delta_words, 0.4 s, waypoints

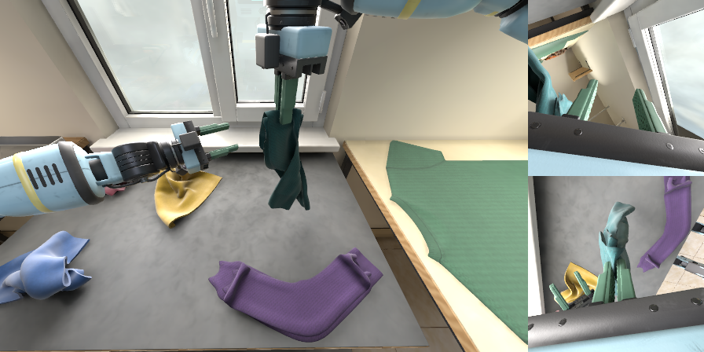R 34 134 303, 0 100 0, 46 0 -89, 6. L -91 237 400, 86 2 51, -41 -59 70, 51. Base. Head 0 43. Camera 608, 0 68 73, 100 0 0

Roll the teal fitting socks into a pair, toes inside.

R left 3 up 30 away 19 cw 5 close 2 L right 62 down 2 near 9 tipnear 1 cw 5 tipright 1 open 4 B499500500
